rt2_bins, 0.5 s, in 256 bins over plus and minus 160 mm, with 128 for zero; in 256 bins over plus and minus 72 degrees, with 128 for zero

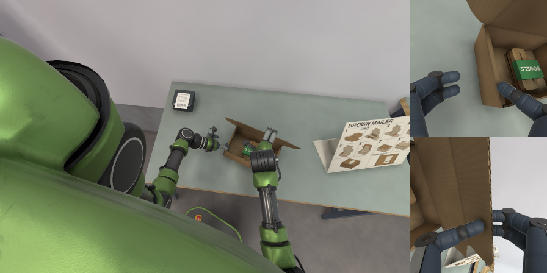R 552 7 263, 95 9 -29, 29 3 96, 1, tips 0 -2 123, 12 17 129, -12 17 128. L 500 189 79, 67 -27 -70, -13 -96 25, 53, tips 0 35 133, 12 -34 134, -12 -34 134. Base. Camera 84 34 969, 39 25 -89, 53 -85 0

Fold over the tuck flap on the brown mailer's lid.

0 147 129 118 131 96 127 255 128 127 132 128 125 127 128 126 127 128 128 128 128 128 128 155 128 128 128 128 128 128 128 128 128 128 128 128
